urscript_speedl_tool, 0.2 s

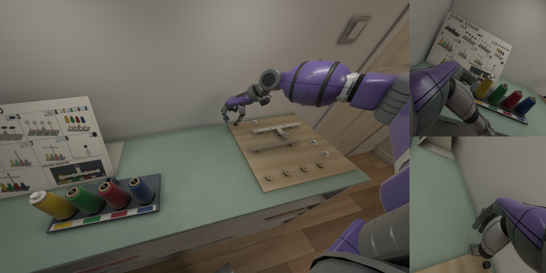R 122 386 477, -2 100 0, -90 -1 44, 30, tips 15 24 124, 24 69 125, 7 69 125, -10 40 66. L -463 315 -59, 73 50 47, 55 0 -84, 96, tips 15 12 123, 21 -106 124, 4 -106 125, -13 -107 122. Base. Head -29 46. Camera 490, 0 72 70, 100 0 0

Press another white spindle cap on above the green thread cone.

speedl(in_tool([-0.209, -0.124, 0.030, 0.02, 0.00, 0.26]), a=5) # right
rq_move(176) # right
set_thumb([0.000, 0.000, 0.000]) # right
set_index([0.000, 0.000, 0.000]) # right
set_middle([0.000, 0.000, 0.000]) # right
set_ring([0.000, 0.000, 0.000]) # right
speedl(in_tool([0.000, 0.000, 0.000, 0.00, 0.00, 0.00]), a=5) # left
rq_move(0) # left
set_thumb([0.000, 0.000, 0.000]) # left
set_index([0.000, 0.000, 0.000]) # left
set_middle([0.000, 0.000, 0.000]) # left
set_ring([0.000, 0.000, 0.000]) # left
set_base([0.000, 0.000, 0.00])
set_head([0.00, 0.00])
